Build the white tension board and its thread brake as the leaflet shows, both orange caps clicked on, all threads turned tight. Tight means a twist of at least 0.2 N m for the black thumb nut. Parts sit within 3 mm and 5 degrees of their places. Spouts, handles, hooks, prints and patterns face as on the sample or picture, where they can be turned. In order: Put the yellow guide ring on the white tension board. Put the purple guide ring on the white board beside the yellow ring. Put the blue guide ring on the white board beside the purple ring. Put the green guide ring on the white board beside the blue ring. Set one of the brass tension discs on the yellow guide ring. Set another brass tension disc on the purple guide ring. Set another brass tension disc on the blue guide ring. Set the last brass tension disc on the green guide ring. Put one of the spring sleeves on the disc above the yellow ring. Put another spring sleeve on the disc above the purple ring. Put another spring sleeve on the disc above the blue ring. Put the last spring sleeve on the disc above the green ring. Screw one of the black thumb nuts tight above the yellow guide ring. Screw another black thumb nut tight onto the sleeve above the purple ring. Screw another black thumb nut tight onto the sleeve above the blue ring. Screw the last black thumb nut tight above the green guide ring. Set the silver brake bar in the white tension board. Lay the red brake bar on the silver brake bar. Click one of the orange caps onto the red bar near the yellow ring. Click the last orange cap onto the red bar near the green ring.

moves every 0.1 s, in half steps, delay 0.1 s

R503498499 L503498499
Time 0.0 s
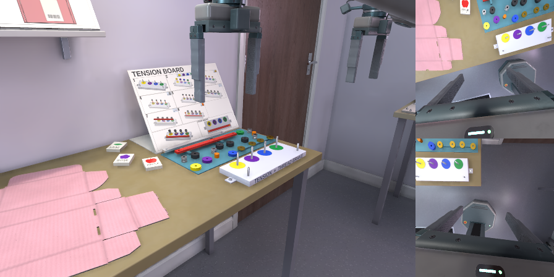C520 R624530460500600500582500558128e688477514 L515529392500600500582500558128e523475308

B501503500
B505510501
B510520501
B516531501
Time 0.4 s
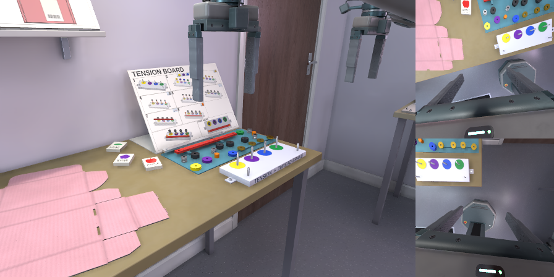C520 R622530460500600500581500558128e686477514 L513528392499600500581501558128e521475308

B520541502
B524549503
B527555503
B530559503
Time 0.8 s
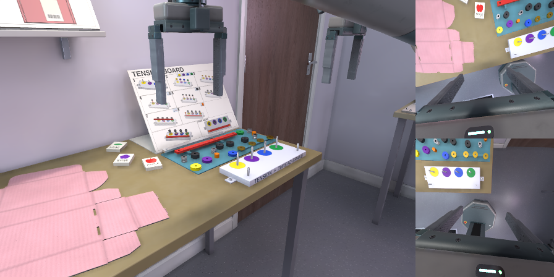C520 R598530456500600500581500559128e661477510 L490529387500600500581500559128e498475303

B531562503
B531563503
B531563503
B529560503
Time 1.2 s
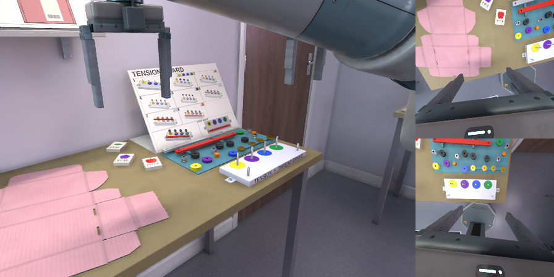C520 R569530450500600500581500559128e632477506 L461529381500600500581500559128e470475297

B527555503
B524549503
R508498501 L508494501 B521541503
B516532502
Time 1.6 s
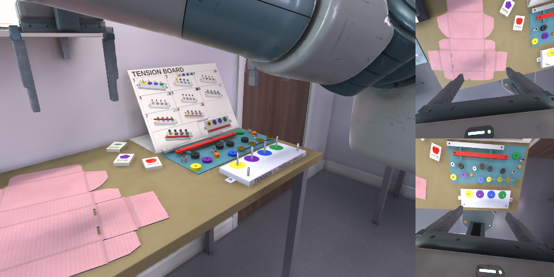C520 R545530446501600500580500560128e608476502 L438529375500600500580500560128e448475291

B511522501
B506512500
hold
hold
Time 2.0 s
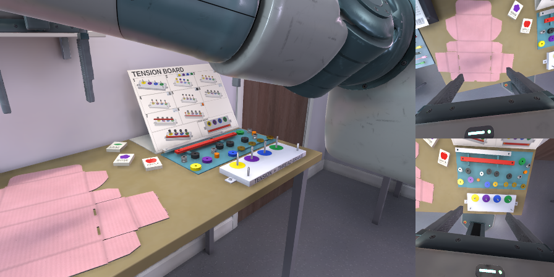C520 R539530444501600500580500560128e602477501 L432529374500600500580500560128e441475290

hold
hold
hold
hold
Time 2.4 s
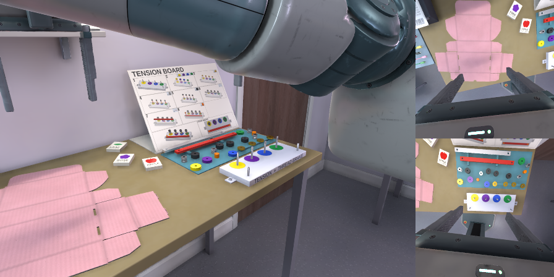C520 R539530445500600500580500560128e601477500 L432529374500600500580500560128e442475290

hold
hold
hold
hold
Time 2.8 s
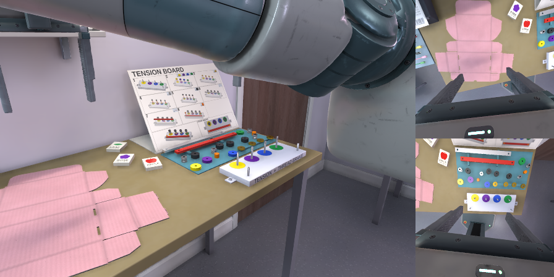C520 R539530445500600500580500560128e601477500 L432529374500600500580500560128e442475290

hold
R493508497500500500495
R481520495500500500481
R456542492
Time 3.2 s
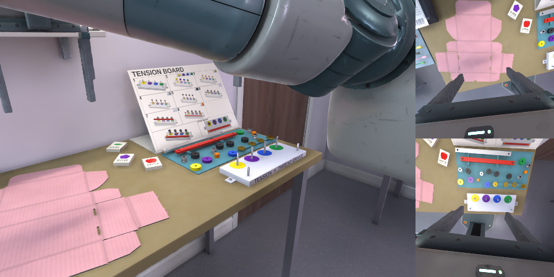C520 R538532444500600500580500560109e600477500 L432529374500600500580500560128e442475290

R434560487499498502485
R417578483
R408588482502496501484
R405592480502496501500
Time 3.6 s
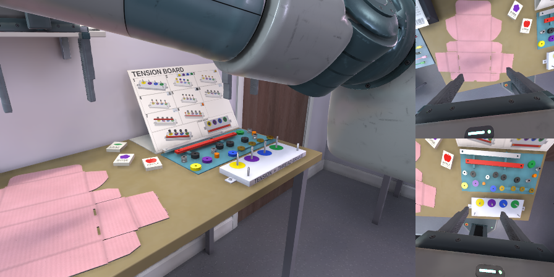C520 R525543442501600500579500561078e589485497 L432529374500600500580500560128e442475290

R402592481501496503484
R400592481
R402594481501498503488
R408600482501498503500
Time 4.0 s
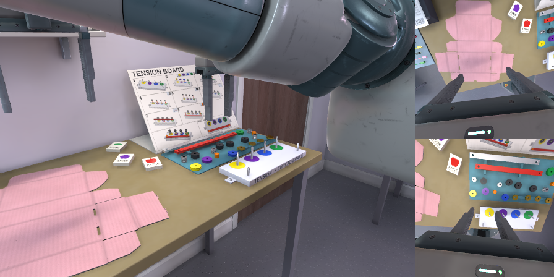C520 R509559439501600500578500562050e576495491 L432529374500600500580500560128e442475290

R420606484501498503496
R439612487
R458610492501498503500
R478592496
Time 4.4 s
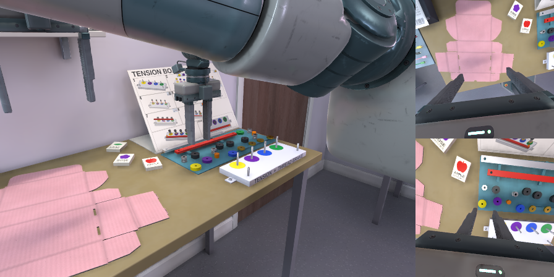C520 R498574437501600500578499563046e569503485 L432529374500600500580500560128e442475290

R492566499
R500536500
hold
hold
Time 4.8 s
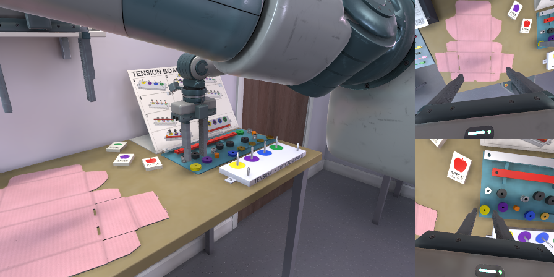C520 R496585436500600500577500564046e567511483 L432529374500600500580500560128e442475290

hold
R503498499
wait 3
R505496498
hold
hold
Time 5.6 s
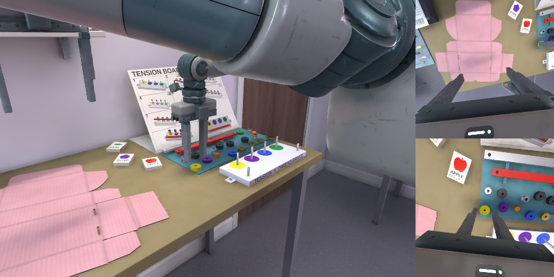C520 R496585436500600500577500564046e567511483 L432529374500600500580500560128e442475290

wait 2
R502506501
R502514501
R503530499
R503540499
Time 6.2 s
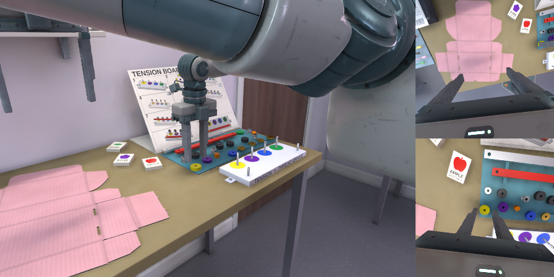C520 R496587436500600500577500564046e567512483 L432529374500600500580500560128e442475290

R503540499
R502530501
R502516501
hold
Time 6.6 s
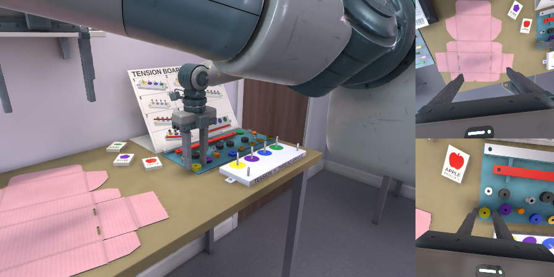C520 R496593436500600500577500564046e567515482 L432529374500600500580500560128e442475290

hold
R503498499500500500460
R503498499500500500460
R503498499500500500468
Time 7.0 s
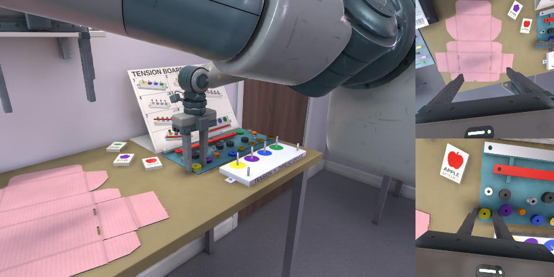C520 R496594436500600500577500564032e567516482 L432529374500600500580500560128e442475290

hold
R502496501
R502486501
R503470499
R509440499
